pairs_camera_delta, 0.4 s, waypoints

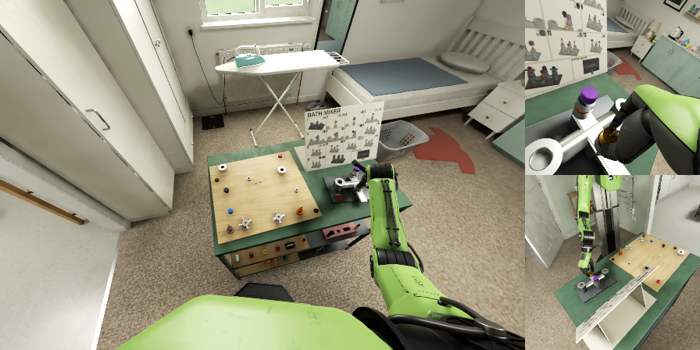R 447 39 782, -7 52 85, 82 -46 35, 13, tips 15 27 125, 15 66 126, 7 44 70, -10 42 61. Base. Camera 734, 0 -60 -80

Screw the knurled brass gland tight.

position x=-1 y=+0 z=-1 rotation rx=-0.3 ry=+0.5 rz=+0.7 grip=+2 thumb thumb_x=-13 thumb_y=+0 thumb_z=+0 index index_x=+13 index_y=+1 index_z=+0 middle middle_x=+0 middle_y=+0 middle_z=-1 ring ring_x=+0 ring_y=+0 ring_z=+0
